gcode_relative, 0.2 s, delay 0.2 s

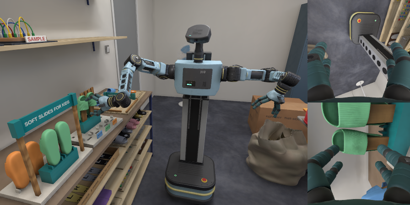R 513 -590 189, -7 -96 -26, 6 25 -97, 68, tips 19 -42 131, 19 41 131, -19 42 131, -19 -41 131. L 242 413 138, -13 -37 -92, 6 -93 36, 112, tips 19 66 131, 19 -66 131, -19 -66 131, -19 66 131. Base. Camera 1381 16 594, -90 -23 -37, -24 97 -2

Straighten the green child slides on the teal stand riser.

T1 G91 G1 X-2.1 Y-10.0 Z-1.6 A-0.3 B-1.3 C0.2 S67.8
T2 G91 G1 X-0.1 Y0.4 Z-0.1
